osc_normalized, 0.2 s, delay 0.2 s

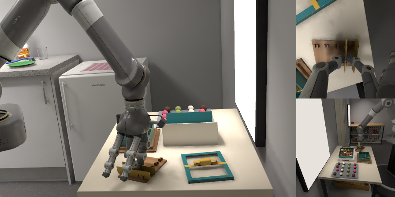R 469 -229 39, -6 -5 -100, -79 -61 7, 0, tips 0 -12 176, 30 124 157, 0 10 179, -30 125 157. Base. Camera 167 -1112 515, 36 89 -28, 91 -40 -9

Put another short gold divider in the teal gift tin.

[0.000, 0.007, 0.123, 0.000, 0.001, 0.014, 1.00, 0.000, 0.006, 0.004, 0.000, -0.033, 0.023, 0.000, -0.009, 0.002, 0.000, -0.030, 0.020, 0.000, 0.000, 0.000]
